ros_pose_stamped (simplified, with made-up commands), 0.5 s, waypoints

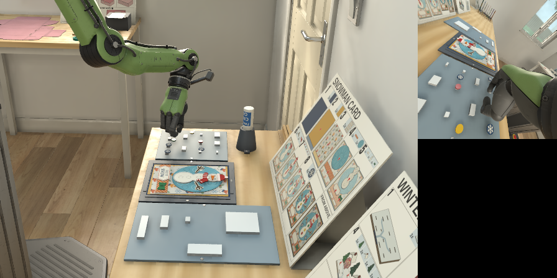R 315 -383 23, -5 -2 -100, -93 -36 6, 5, tips 18 32 106, 18 61 107, 6 44 74, -10 40 66. Base. Camera -645 -1202 645, 72 53 -45, 60 -80 2
pose: {position: {x: 0.3154, y: -0.3828, z: 0.0228}, orientation: {x: 0.824, y: -0.565, z: -0.017, w: 0.022}}
gripper: {position: 0.0053}
thumb: {thumb_x: 0.0176, thumb_y: 0.0324, thumb_z: 0.1065}
index: {index_x: 0.0180, index_y: 0.0614, index_z: 0.1074}
middle: {middle_x: 0.0065, middle_y: 0.0441, middle_z: 0.0741}
ring: {ring_x: -0.0100, ring_y: 0.0404, ring_z: 0.0662}
base: {forward: 0.0000, left: 0.0000, turn_left: 0.000}

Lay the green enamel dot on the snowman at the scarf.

pose: {position: {x: 0.3155, y: -0.3836, z: 0.0221}, orientation: {x: 0.825, y: -0.565, z: -0.018, w: 0.023}}
gripper: {position: 0.0059}
thumb: {thumb_x: 0.0174, thumb_y: 0.0317, thumb_z: 0.1061}
index: {index_x: 0.0180, index_y: 0.0616, index_z: 0.1075}
middle: {middle_x: 0.0065, middle_y: 0.0440, middle_z: 0.0742}
ring: {ring_x: -0.0100, ring_y: 0.0404, ring_z: 0.0667}
base: {forward: -0.0216, left: -0.0009, turn_left: 0.085}
